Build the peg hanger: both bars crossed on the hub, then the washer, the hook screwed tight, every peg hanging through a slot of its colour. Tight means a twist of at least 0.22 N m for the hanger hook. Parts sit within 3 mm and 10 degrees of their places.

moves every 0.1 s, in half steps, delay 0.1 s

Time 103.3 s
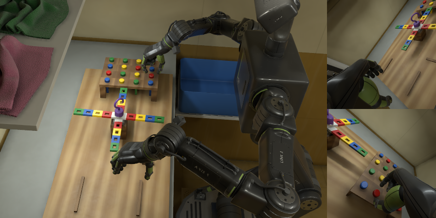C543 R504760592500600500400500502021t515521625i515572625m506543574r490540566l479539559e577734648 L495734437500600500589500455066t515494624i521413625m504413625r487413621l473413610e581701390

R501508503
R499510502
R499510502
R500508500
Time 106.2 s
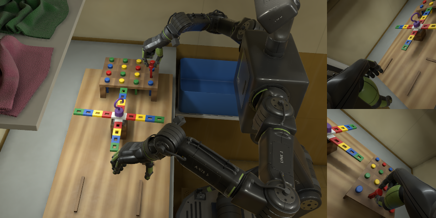C543 R503747592500600500400500502007t515531624i516562626m506544570r490540562l479539556e570732647 L495734437500600500589500455066t515494624i521413625m504413625r487413621l473413610e581701390

R489420464500520500500t501513496m500500497r500500497l500500498e403476460
R482442446501538498500e388464450
R479468440500546500500m500500497r500501497l500500498e397450446
R480488438500546500500e418424458
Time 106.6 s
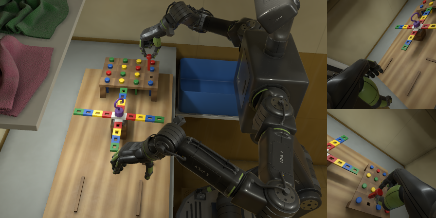C543 R499734582500600500403500525007t515531624i516562626m506544567r490540559l479539554e548724637 L495734437500600500589500455066t515494624i521413625m504413625r487413621l473413610e581701390

R483498442500544500500e436400468
R481502436499548502500m500500497r499501498l500501499e434384450
R480508426497554501500e431386423
R478510418500560500500e431392396 Le500498500
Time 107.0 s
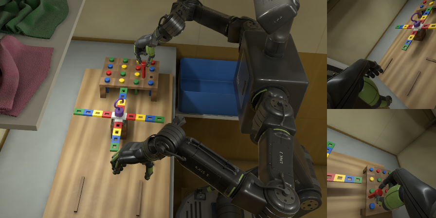C543 R495735569500600500416500554007t515531624i515562626m507544564r490541557l479540552e537707629 L495734437500600500589500455066t515494624i521413625m504413625r487413621l473413610e581701390

R477510408499566502500m500501499r500501499l500501499e437402369
R479514400499572502500e449422351
R484508396499574502500e463440340
R488510396500574500500e480456338
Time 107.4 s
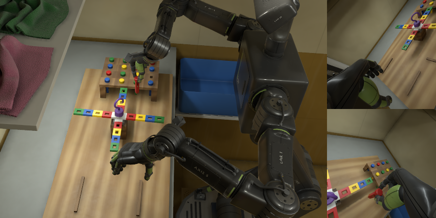C543 R490738545500600500459500591008t515531624i515562626m507545563r490542556l478541551e522683593 L495734436500600500589500455066t515494624i521413625m504413625r487413621l473413610e581701390

R488510401499570502500e495476345
R490508413498562503500e503498366
R492508442499544502500e506510405
R494508471499526502500e506510446
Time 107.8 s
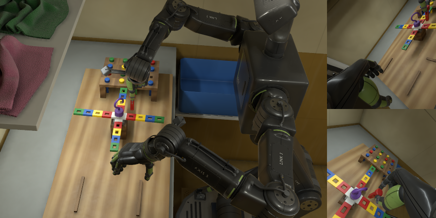C543 R488740527500600501500499600008t515531624i515562626m507545563r490542556l478541551e522680569 L495734436500600500589500455066t515494624i521413625m504413625r487413621l473413610e581701390

R498504492
R502500501497502501500
hold
hold
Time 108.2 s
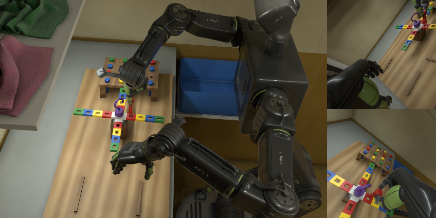C543 R487741524500600500508500600008t515531624i515562626m507545563r490542556l478541551e522682563 L495734437500600500589500455066t515494624i521413625m504413625r487413621l473413610e581701390

R503498499
R502500497
R503504495
R505508499
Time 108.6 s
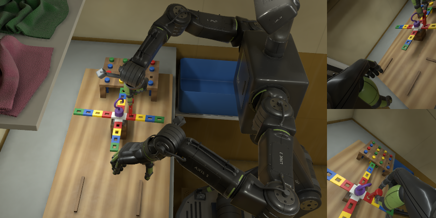C543 R487742523500600500508500600008t515531624i515562626m507545563r490542556l478541551e522682562 L495734437500600500589500455066t515494624i521413625m504413625r487413621l473413610e581701390

R507508504
R506508506
R505506503
R503506502
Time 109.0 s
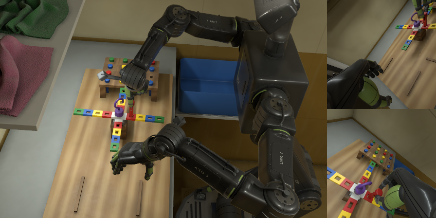C543 R488744523500600500508500600008t515531624i515562626m507545563r490542556l478541551e522683562 L495734437500600500589500455066t515494624i521413625m504413625r487413621l473413610e581701390

R502506501
R502506501
hold
hold
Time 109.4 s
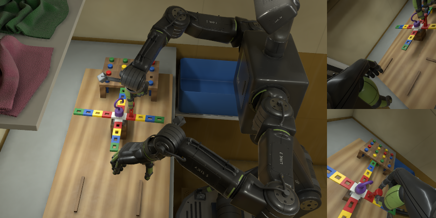C543 R488745523500600500508500600008t515531624i515562626m507545563r490542556l478541551e522684562 L495734437500600500589500455066t515494624i521413625m504413625r487413621l473413610e581701390

hold
hold
hold
R502496504
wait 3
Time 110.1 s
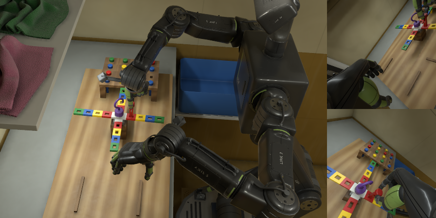C543 R488745523500600500508500600008t515531624i515562626m507545563r490542556l478541551e522684563 L495734437500600500589500455066t515494624i521413625m504413625r487413621l473413610e581701390

R503512502e495522497
R502528501e492536498
R503544499e492540493
R503548499e493546496
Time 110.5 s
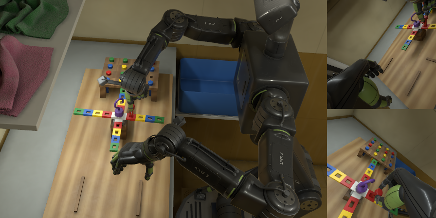C543 R488751523500600500508500600008t515531624i515562626m507545563r490542556l478541551e521690563 L495734437500600500589500455066t515494624i521413625m504413625r487413621l473413610e581701390

R504542500e494546499
R503528502e497532498
R503514502e499516495
hold
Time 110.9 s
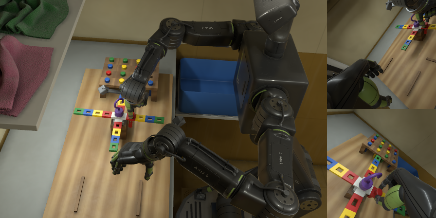C543 R488758523500600500508500600008t515531624i515562626m507545563r490542556l478541551e520696563 L495734437500600500589500455066t515494624i521413625m504413625r487413621l473413610e581701390

hold
hold
Rt500510498i502490497r500501500
R502496501t500503499i500496499
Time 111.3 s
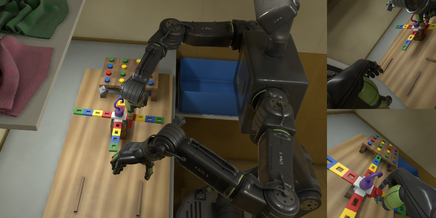C543 R488758523500600500508500600008t515531624i516562626m507545563r490542556l478541551e520697563 L495734437500600500589500455066t515494624i521413625m504413625r487413621l473413610e581701390

R502494501t500499500i500501500r500499500
R502490504t500497500i499503500r500499500
R501478505t500495500i500505500e501486498
R502462508t500491500i500510500m500499505r500500503l500500503e502470497
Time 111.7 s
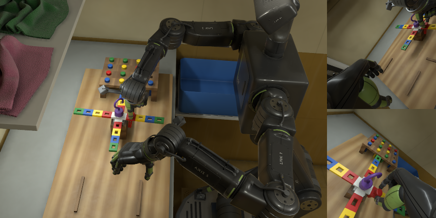C543 R488756523500600500508500600013t515527625i515566626m507545563r490542556l478541551e520695563 L495734437500600500589500455066t515494624i521413625m504413625r487413621l473413610e581701390

R500438512t500493500i500507500m500499504r500499504l500499503e509444501
R498418520t500496500m500500506r500499507l500500505e514424504
R491410536500498500500m500500506l501499504e515426518
R483424555501490498500m500500506r500500504l500500503e511444536
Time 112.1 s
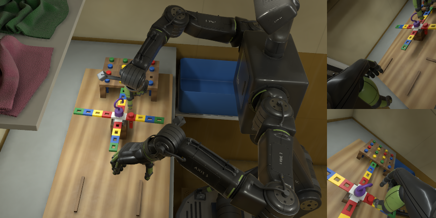C543 R486740527499600500507500600022t515521625i515572626m507544569r490540563l478541556e522680566 L495734436500600500589500455066t515494624i521413625m504413625r487413621l473413610e581701390

R471462578501470498500m500500505e501476570
R462502594500452500500m500500502r500500502l500500502e496498595
R460528597500450500500m500500501
R460538594500452500500
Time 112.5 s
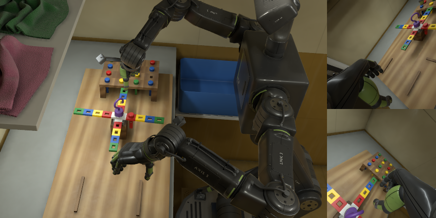C543 R480737543500600500482500598022t515521625i515573626m507544574r490540565l478540558e522677580 L495734437500600500589500455066t515494624i521413625m504413625r487413621l473413610e581701390

R460542594501452498500r500500501l501499501
R461540595501448498500
R461538595500444500500e529512595
R462536598500442500500e537516597
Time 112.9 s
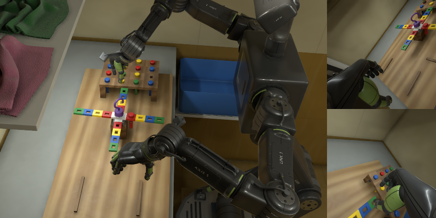C543 R469747566501600500442500582022t515521625i515573626m507544574r490540566l479539559e527681606 L495734437500600500589500455066t515494624i521413625m504413625r487413621l473413610e581701390

R462534598500440500500e541522593
R461536595500440500500e543526585
R470542584500442500500
R478544570499448502500
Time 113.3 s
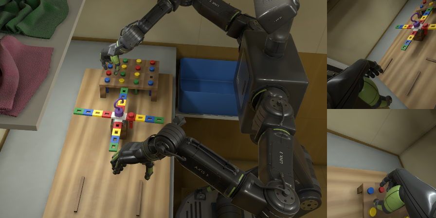C543 R461755584501600500415501553022t515521625i515573626m507544574r490540566l479539559e534685621 L495734437500600500589500455066t515494624i521413625m504413625r487413621l473413610e581701390

R489540547499460502500
R498534527500472500500
R502518513500484500500
hold
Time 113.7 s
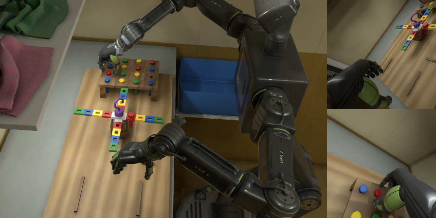C543 R459763593501600500404501528022t515521625i515573626m507544574r490540566l479539559e540691631 L495734437500600500589500455066t515494624i521413625m504413625r487413621l473413610e581701390

hold
R503498499
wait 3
R501498498
hold
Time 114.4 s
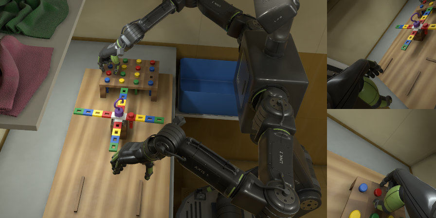C543 R459763593500600500404500528022t515521625i515573626m507544574r490540566l479539559e540692632 L495734437500600500589500455066t515494624i521413625m504413625r487413621l473413610e581701390

hold
hold
R500500500t500506500i500494500
hold
R501500498i500493500
